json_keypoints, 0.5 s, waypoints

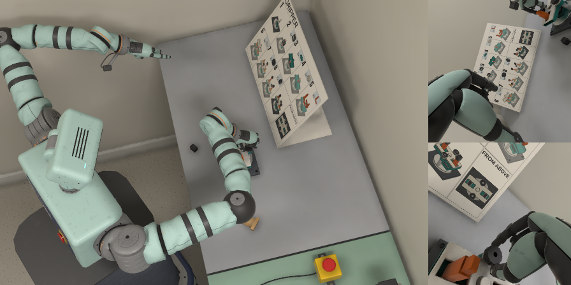R 560 -93 92, 0 0 -100, 80 -61 1, 10, tips 1 23 103, 16 54 106, 6 37 53. L 479 302 223, 45 8 -89, -63 73 -26, 61, tips 13 11 103, 13 -89 104, 5 -37 63. Base. Camera 74 -784 1838, 21 40 -89, 81 -59 -7
{"right": {"points": [559.1, -92.6, 211.8, 547.7, -83.8, 91.8, 571.5, -102.0, 91.9], "thumb": [1.3, 23.4, 102.6], "index": [15.8, 54.4, 105.7], "middle": [5.7, 37.4, 52.9]}, "left": {"points": [424.2, 292.8, 329.5, 452.9, 331.8, 212.5, 504.1, 273.0, 233.3], "thumb": [12.8, 10.6, 103.2], "index": [13.0, -88.8, 103.9], "middle": [4.7, -36.8, 63.0]}, "base": [0.0, 0.0, 0.000]}

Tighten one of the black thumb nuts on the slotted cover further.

{"right": {"points": [557.3, -95.1, 211.6, 541.5, -83.3, 91.6, 573.0, -106.1, 91.5], "thumb": [10.6, 17.8, 103.8], "index": [12.9, 61.8, 104.9], "middle": [5.7, 36.2, 59.8]}, "left": {"points": [423.8, 292.2, 329.8, 452.5, 331.2, 212.8, 503.7, 272.5, 233.6], "thumb": [12.7, 10.2, 103.3], "index": [12.9, -89.0, 104.2], "middle": [4.7, -36.7, 62.9]}, "base": [-0.1, -0.1, 0.000]}
